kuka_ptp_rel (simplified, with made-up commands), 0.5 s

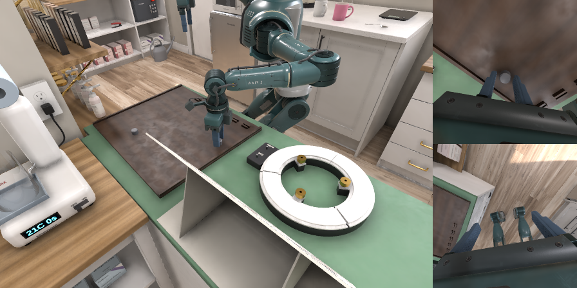R joints 120 18 -93 90 -61 97 -107, 416 -28 233, 0 0 -100, 0 -100 0, 110. L joints 87 118 -90 112 90 -87 -18, 218 563 29, 0 0 -100, -20 -98 0, 36. Torso joints 302. Base. Camera 130 1200 559, 11 -75 -65, -99 -11 -5

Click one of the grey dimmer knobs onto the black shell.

L: PTP_REL {A1 0.00, A2 0.27, A3 -0.42, A4 0.04, A5 0.14, A6 0.79, A7 -0.25}
L: GRIP(0.0)
